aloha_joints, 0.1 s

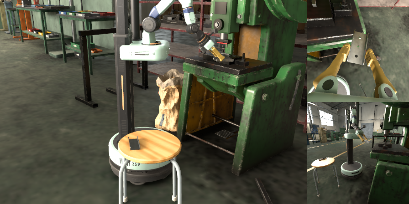R joints 9 32 133 -40 -34 14, 431 21 738, 68 25 -69, 35 -94 -1, 43. Torso joints 550. Camera 305 -1566 1046, -14 93 -35, 99 15 0
[0.164, 0.553, 2.322, -0.706, -0.591, 0.247, 0.43, 0.550]

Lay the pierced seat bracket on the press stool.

[0.321, 0.566, 2.325, -0.703, -0.586, 0.228, 0.33, 0.550]
